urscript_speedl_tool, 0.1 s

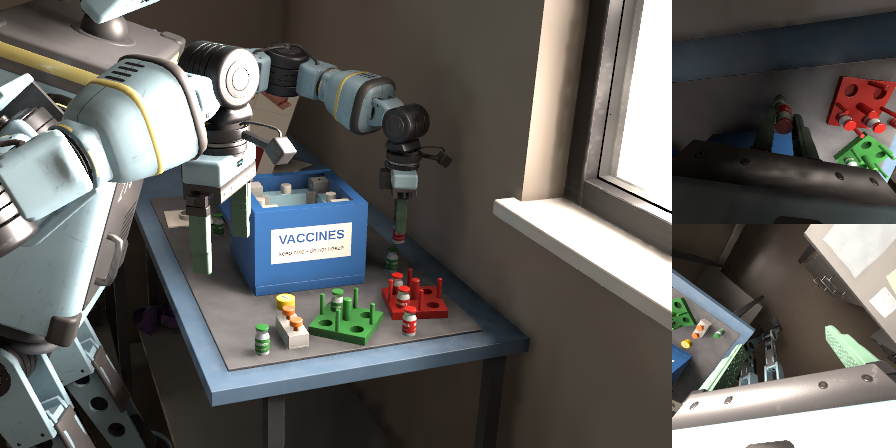R -127 394 941, 0 100 0, -27 0 -96, 110. L 146 601 1569, 0 100 0, 1 0 -100, 22. Base. Camera 715, 1 36 93, 100 -3 0

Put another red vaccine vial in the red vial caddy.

speedl(in_tool([0.000, 0.000, 0.000, 0.00, 0.00, 0.00]), a=5) # right
rq_move(0) # right
speedl(in_tool([0.080, 0.213, -0.013, 0.00, 0.00, 0.00]), a=5) # left
rq_move(216) # left
set_base([0.000, 0.000, 0.00])
